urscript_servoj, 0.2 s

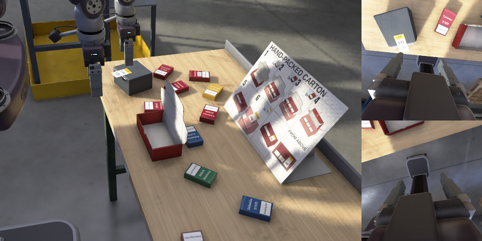R joints -15 3 16 125 0 36 15, 330 -115 290, 0 0 -100, 0 -100 0, 94. L joints 1 30 21 95 0 34 -1, 466 194 196, 0 0 -100, 0 -100 0, 94. Torso joints 849. Base. Camera 275 -1026 858, 26 75 -61, 96 -27 7
servoj([-0.2662, 0.0530, 0.2708, 2.1835, 0.0003, 0.6351, 0.2657]) # right
rq_move(0) # right
servoj([0.0110, 0.5228, 0.3638, 1.6562, -0.0003, 0.5997, -0.0108]) # left
rq_move(0) # left
set_torso([0.849])
set_base([0.000, 0.000, 0.0000])

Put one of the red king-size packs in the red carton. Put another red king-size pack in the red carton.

set_base([0.046, 0.042, -0.0462])
